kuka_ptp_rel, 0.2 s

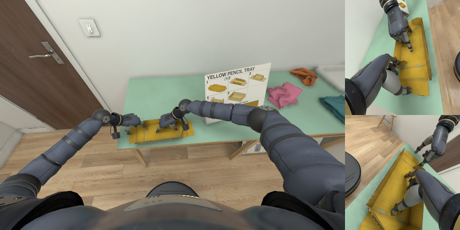R joints 62 18 -96 75 98 -43 -54, 472 34 11, 1 -1 -100, -14 99 -1, 74, tips 15 -13 123, 15 108 123, 6 44 74, -10 40 66, -21 39 60. L joints 15 46 -33 103 64 -56 -31, 462 208 39, 0 0 -100, -54 84 0, 48, tips 15 -4 124, 15 -90 125, 6 -44 75, -10 -40 66, -21 -40 60. Torso joints 754. Base. Head 0 55. Camera 119 -1 675, 58 0 -82, 0 -100 0

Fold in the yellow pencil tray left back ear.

R: PTP_REL {A1 0.03, A2 0.00, A3 -0.05, A4 0.09, A5 -0.09, A6 0.04, A7 0.14}
R: GRIP(58.7)
R: SET_thumb({thumb_x -0.9, thumb_y 1.1, thumb_z 0.0})
R: SET_index({index_x -0.2, index_y -1.0, index_z 0.0})
L: PTP_REL {A1 1.04, A2 -1.56, A3 -0.83, A4 -0.52, A5 -1.41, A6 -0.47, A7 0.97}
L: GRIP(48.3)
